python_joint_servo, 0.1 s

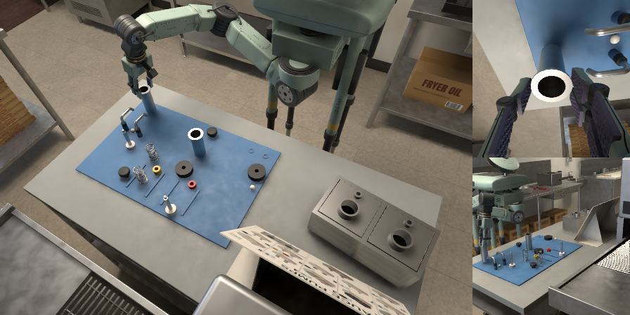R joints 108 108 -72 91 -83 106 -95, 473 -481 1029, -4 -20 -98, 98 -18 0, 48. Torso joints 615. Base. Camera 1031 275 1774, -49 -33 -81, -50 86 -5
arm.servo_j([1.886, 1.888, -1.259, 1.591, -1.449, 1.850, -1.651])
arm.gripper.move(0.048)
torso.move(0.615)
base.move(0.000, 0.000, 0.000)

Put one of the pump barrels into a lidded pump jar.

arm.servo_j([1.875, 1.915, -1.241, 1.553, -1.432, 1.874, -1.668])
arm.gripper.move(0.038)
